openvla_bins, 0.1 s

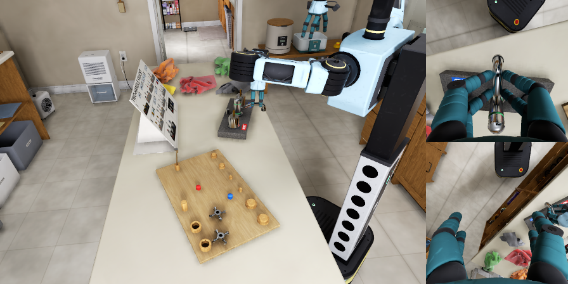R 466 -506 1295, 4 80 60, -70 45 -55, 112, tips 19 -66 131, 19 66 131, -19 66 131, -19 -66 131. L 206 -185 1328, 4 79 61, -14 60 -78, 12, tips 19 15 129, 19 -13 129, -19 -13 129, -19 14 130. Base. Camera 767, -4 -80 -61

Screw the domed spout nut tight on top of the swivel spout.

128 128 128 128 128 128 255 128 128 128 128 128 128 128 128 128 128 128 128 128 129 127 128 131 130 0 128 128 128 128 128 128 128 128 128 128 128 128 128 128 128
